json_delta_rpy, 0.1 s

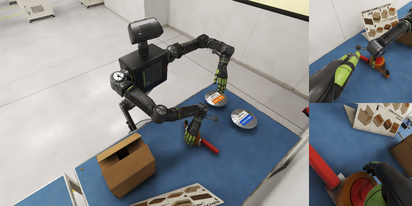R 486 38 847, -2 8 -100, 31 -95 -9, 96, tips 15 -23 117, 21 116 118, 4 117 119, -13 117 116, -28 111 97. L 366 300 1109, -30 -33 -89, -85 53 9, 29, tips 56 -104 74, 27 -144 97, 4 -153 102, -18 -144 98, -39 -120 89. Base. Camera 759 -520 1851, -52 41 -75, 65 76 -3

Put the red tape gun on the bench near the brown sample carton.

{"right": {"position": {"x": 0.0, "y": 0.0, "z": -1.0}}, "left": {"grip": 0.30}}
